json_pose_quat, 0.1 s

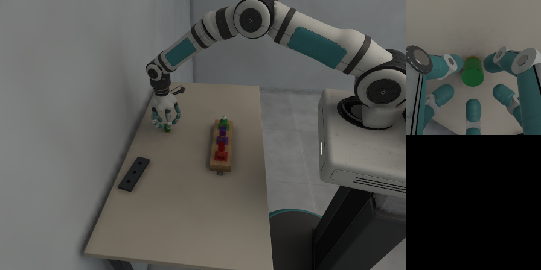R 727 -96 53, 0 0 -100, -6 100 0, 46, tips 0 -31 147, 29 -9 147, 18 25 146, -18 25 147, -29 -9 147. Base. Camera 322 670 771, 22 -69 -68, -96 -29 -2
{"arm": {"position": [0.727, -0.096, 0.053], "rotation": [0.001, 0.029, -1.000, 0.001], "gripper": 0.046, "thumb": [0.000, -0.031, 0.147], "index": [0.029, -0.009, 0.147], "middle": [0.018, 0.025, 0.146], "ring": [-0.018, 0.025, 0.147], "little": [-0.029, -0.009, 0.147]}, "base": [0.000, 0.000, 0.000]}

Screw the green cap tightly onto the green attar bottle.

{"arm": {"position": [0.727, -0.096, 0.051], "rotation": [0.001, 0.028, -1.000, 0.001], "gripper": 0.045, "index": [0.029, -0.009, 0.146], "ring": [-0.018, 0.025, 0.146]}}
